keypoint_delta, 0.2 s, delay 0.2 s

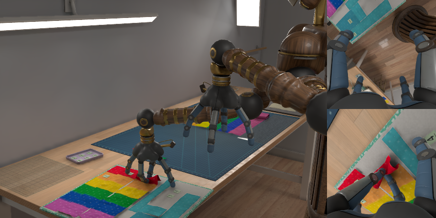R -43 760 1645, 5 99 13, -50 14 -85, 0, tips 0 4 177, 116 0 177, 0 23 176, -116 0 177. L 193 446 1298, 0 100 0, 33 0 95, 195, tips 0 110 179, 110 0 179, 0 -110 179, -110 0 179. Camera 787, 1 26 96, 100 -2 0

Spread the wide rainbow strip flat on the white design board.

R510501516482505472482500472t500506497i500500500m499491496r500500500 L500500500500500500501500500
